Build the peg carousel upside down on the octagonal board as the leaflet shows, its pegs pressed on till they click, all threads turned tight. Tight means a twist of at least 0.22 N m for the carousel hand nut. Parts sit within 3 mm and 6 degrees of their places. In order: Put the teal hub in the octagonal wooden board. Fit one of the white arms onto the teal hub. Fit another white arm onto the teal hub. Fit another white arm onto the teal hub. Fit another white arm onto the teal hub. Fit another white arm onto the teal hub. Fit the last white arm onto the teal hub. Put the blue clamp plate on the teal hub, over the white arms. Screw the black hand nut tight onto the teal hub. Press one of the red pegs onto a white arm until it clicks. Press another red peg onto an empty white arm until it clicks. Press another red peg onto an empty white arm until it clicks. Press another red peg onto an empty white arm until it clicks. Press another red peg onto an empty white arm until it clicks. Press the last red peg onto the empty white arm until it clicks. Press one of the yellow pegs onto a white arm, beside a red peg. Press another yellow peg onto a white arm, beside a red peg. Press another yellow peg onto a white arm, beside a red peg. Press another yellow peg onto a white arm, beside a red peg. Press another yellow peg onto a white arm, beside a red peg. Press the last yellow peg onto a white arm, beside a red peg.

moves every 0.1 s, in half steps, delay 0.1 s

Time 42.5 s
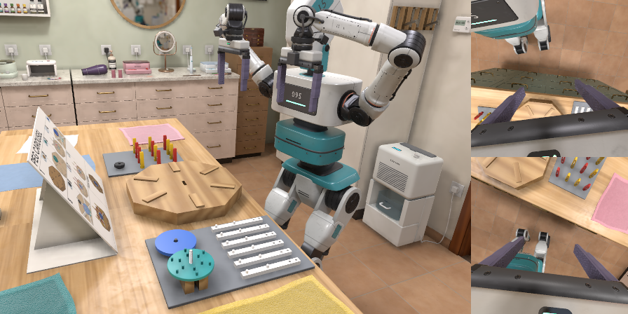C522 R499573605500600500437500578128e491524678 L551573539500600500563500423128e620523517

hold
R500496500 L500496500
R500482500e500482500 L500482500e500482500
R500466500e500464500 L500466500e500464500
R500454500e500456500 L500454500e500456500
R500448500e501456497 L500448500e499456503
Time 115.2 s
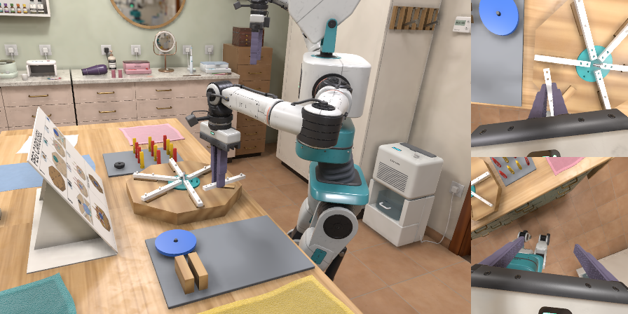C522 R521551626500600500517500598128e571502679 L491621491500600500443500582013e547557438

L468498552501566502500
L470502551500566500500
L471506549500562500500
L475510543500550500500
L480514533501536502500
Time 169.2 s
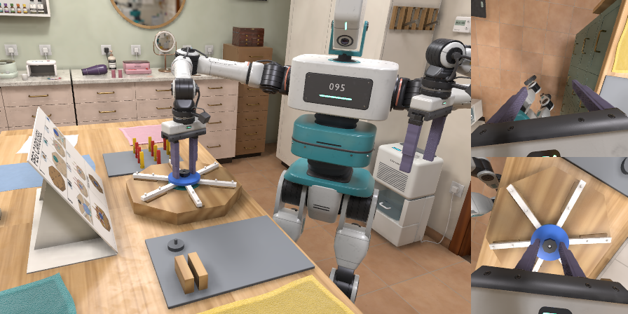C522 R465624510500600500431500428049e458548584 L616587461500600500424500435115e687541471

R500500500500390500500e500500500
R500500500500390500500
R500500500500388500500
R500500500500388500500e501496502
R500500500500388500500
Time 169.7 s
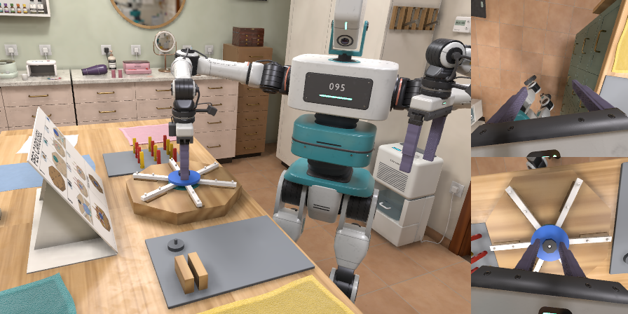C522 R465624510500600500527500404049e458549584 L616587461500600500424500435115e687541471

R500498500500390500500
R500500500500390500500
R500500500500388500500
R500500500502388499500
R500500500502390499500e500496500
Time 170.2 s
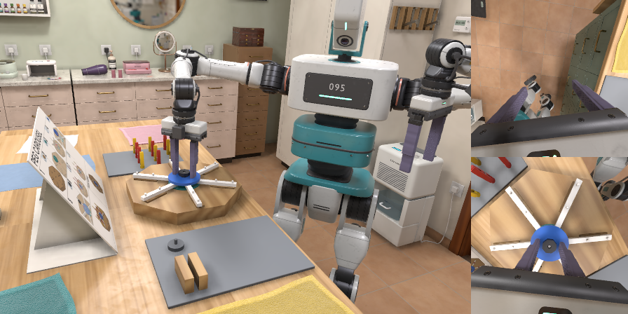C522 R465624510500600500597500475049e457549584 L616587461500600500424500435115e687541471

R500500500500400500500
R500500500500416500460
R500502500500452500460
R500500500500484500460
hold
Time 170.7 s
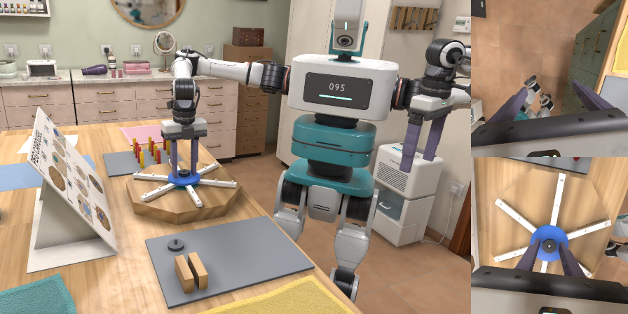C522 R465624510499600500590500544049e457550584 L616587461500600500424500435115e687541471

R500500500500500500460
R500500500500500500490
R500500500500504500490
R500500500500522500490
R500500500500542500500
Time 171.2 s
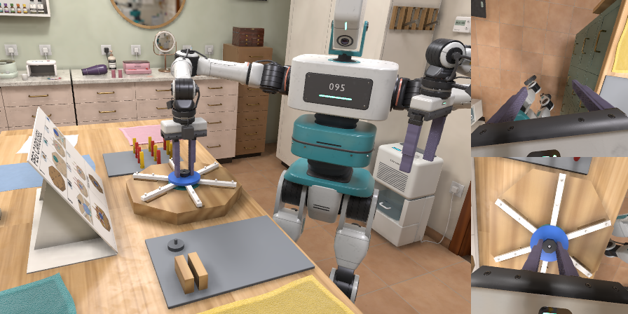C522 R465624510500600500591500541033e457550584 L616587461500600500424500435115e687541471

R500500500500558500500
R500500500500566500500e501492502
R500500500498570501500
R500500500498570501500
R500500500500568500500
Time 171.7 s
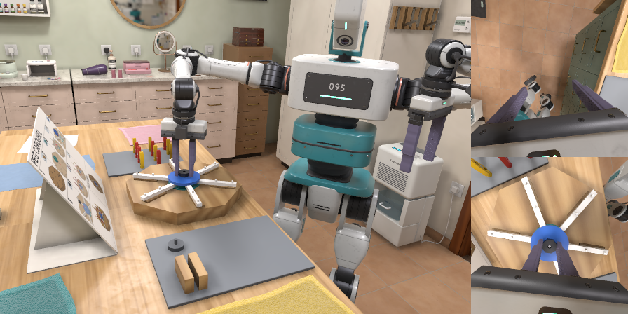C522 R465624510500600500599500485033e458549584 L616587461500600500424500435115e687541471

R500500500500568500500
R500500500498570501500
R500500500499570503500
R500500500499570503500
R500500500500572500500e501494502
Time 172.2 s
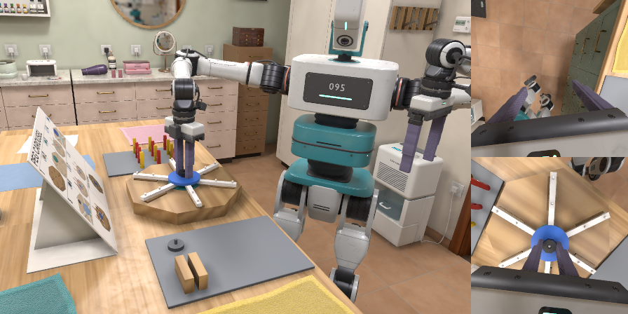C522 R465624510500600500570500429033e457549584 L616587461500600500424500435115e687541471

R500500500500572500500
R500500500500570500500
R500500500500564500500
R500500500500556500500
R500500500500534500500
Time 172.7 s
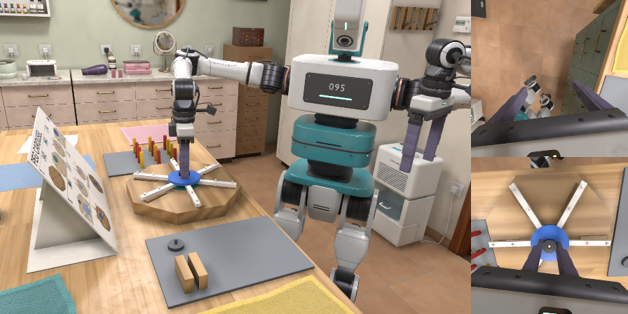C522 R465624510500600500517500401033e458549584 L616587461500600500424500435115e687541471

hold
hold
R500500500500498500500
R500500500500494500516
R500500500500494500500
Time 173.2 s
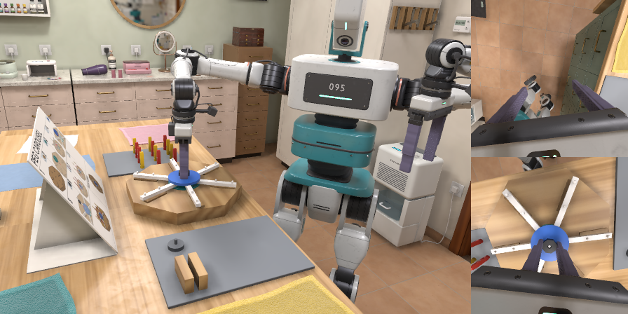C522 R465624510500600500510500400033e458549584 L616587461500600500424500435115e687541471

hold
hold
hold
R500494500
R500482500
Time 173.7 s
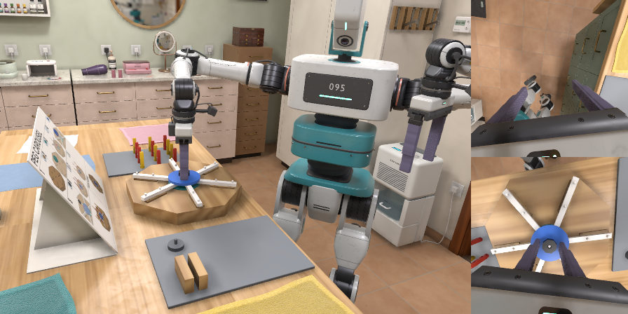C522 R465624510500600500512500401049e457549584 L616587461500600500424500435115e687541471

R500466500
R499454503500498500484
R490454519500490500500
R479462535500478500500
R472476546500462500500
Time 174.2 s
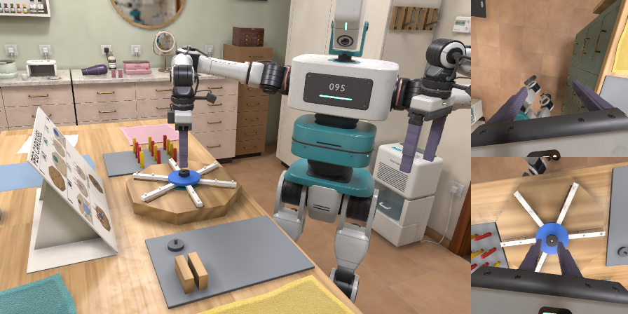C522 R463614512500600500517500401033e458548586 L616587461500600500424500435115e687541471

R467488550500448500500
R466496553502440499500
R467500555503436501500
R467502555501434502500
R467504555500434500500
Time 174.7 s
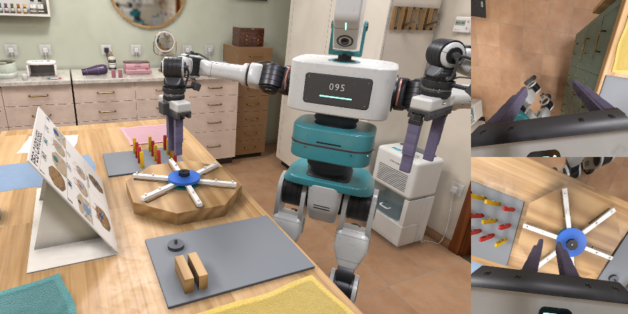C522 R455611526499600500564500423033e459554600 L616587461500600500424500435115e687541471

R467506555500436500500
R467506555502436499500
R469506554502436499500
R466508553501436502500e517528536
R466510553501434502500e518532532
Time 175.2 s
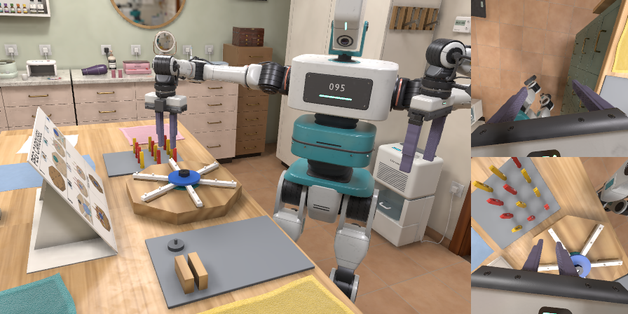C522 R446613541500600500596500473033e463561612 L616587461500600500424500435115e687541471

R467510555502434499500
R468514552502436499500
R472520551500440500500
R476522539500454500500
R482524528501468502500
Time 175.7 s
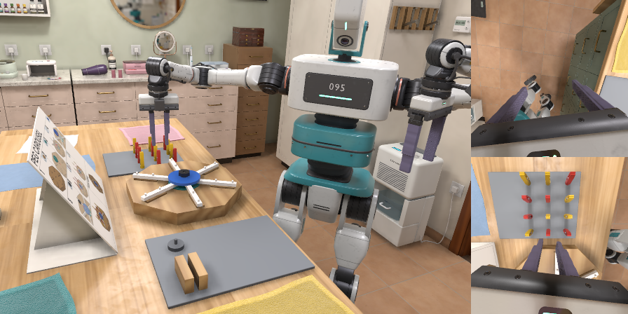C522 R437617555500600499595500530033e468568621 L616587461500600500424500435115e687541471

R490520514501484502500
R498516505
hold
hold
R500500500
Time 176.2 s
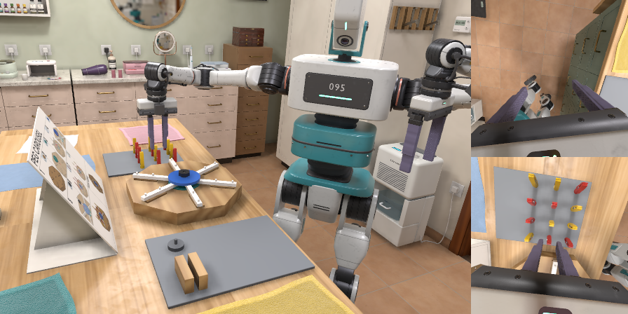C522 R435621558500600500592500540033e470569623 L616587461500600500424500435115e687541471

hold
R500502500
R500512500e499506496
R499524498e503510501
R497532499500498500500
R497534499
R499526498
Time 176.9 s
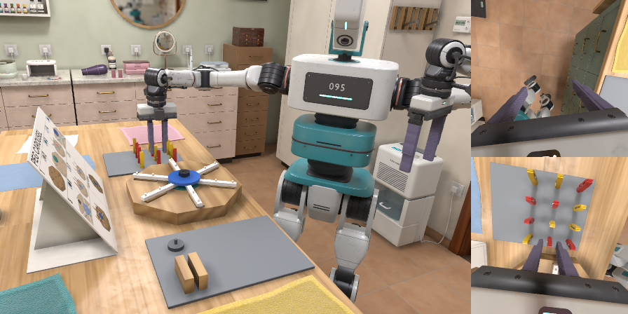C522 R435627558500600500591500541033e471570623 L616587461500600500424500435115e687541471

R499516498500500500467
hold
hold
R500500500
hold
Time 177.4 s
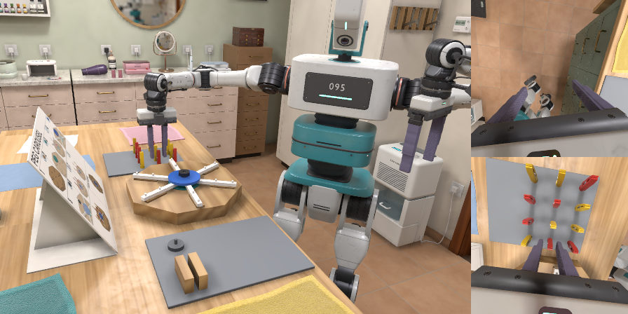C522 R435630558500600500591500541023e471570624 L616587461500600500424500435115e687541471

hold
R500498500
R500486500
R501468497
R511446479500498500500
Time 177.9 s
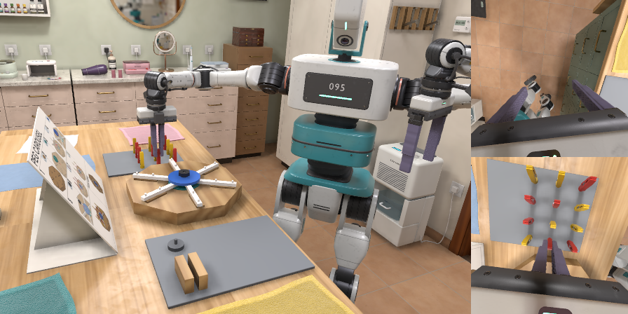C522 R435627558500600500591500541011e471570624 L616587461500600500424500435115e687541471

R523430458500494500500
R539436431500490500500
R550452409500486500500
R557468399502484499500
R560478395499484498500
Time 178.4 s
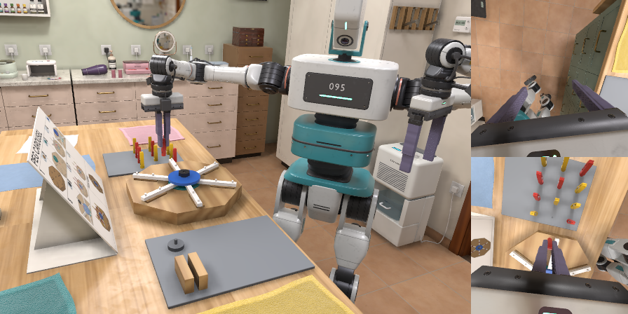C522 R444612541499600500588501548011e464562614 L616587461500600500424500435115e687541471

R559486393497484499500
R559490393497484499500e483446413
R559494393499482498500e490442403
R558494392498482501500
R558498392498484501500
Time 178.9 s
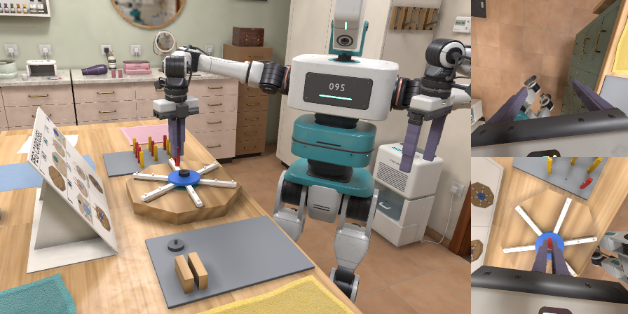C522 R460609512500600501579499562011e458547589 L616587461500600500424500435115e687541471

R556502397497484499500
R550510409497486499500
R540516428497490499500
R522518456498494501500
R508520480
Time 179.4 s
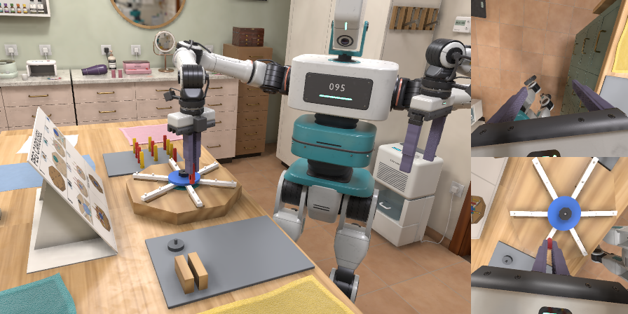C522 R474612488500600501571499571011e461540563 L616587461500600500424500435115e687541471

R502514495
hold
hold
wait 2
R497504499499500498500
R497510497
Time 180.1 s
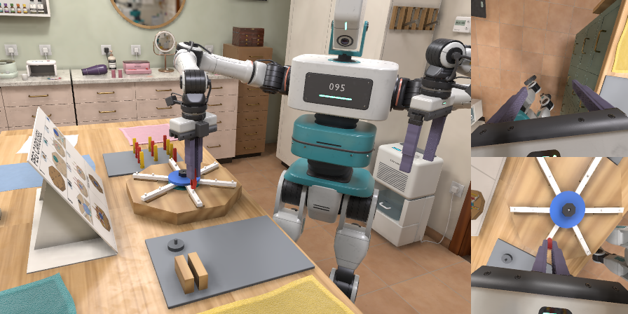C522 R475614487500600500570500571011e462541560 L616587461500600500424500435115e687541471

R497514499500504500500
R500516500500508500500
R503514501500518500500
R501514502500528500500
R500518500500532500500
